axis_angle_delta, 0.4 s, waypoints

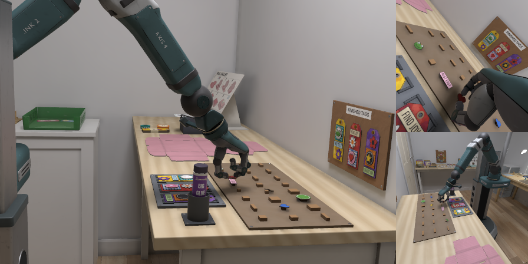R 235 -575 30, 0 0 -100, 27 -96 0, 8, tips 17 31 106, 18 62 108, 7 44 66. Base. Camera -840 -297 343, 97 -17 -17, -16 -99 4

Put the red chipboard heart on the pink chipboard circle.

position: 0.0 0.0 0.0; rotation: 0.60 0.80 -0.06 0.2; gripper: 0.4; thumb: 0.0 0.2 -0.1; index: 0.0 -0.3 -0.1; middle: 0.0 0.0 0.0
base: 5.5 0.0 0.0
